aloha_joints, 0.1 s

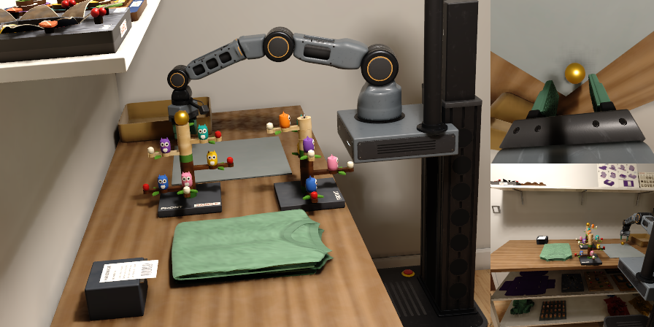R joints 9 69 43 0 68 25, 683 -99 890, 0 0 -100, 57 82 0, 52. Torso joints 524. Base. Camera 525 2159 1594, -1 -94 -34, -100 4 -8
[0.158, 1.199, 0.749, 0.002, 1.192, 0.443, 0.56, 0.524, 0.000, 0.000, 0.000]

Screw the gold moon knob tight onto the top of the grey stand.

[0.156, 1.219, 0.732, 0.002, 1.189, 0.446, 0.56, 0.523, 0.000, 0.000, 0.000]
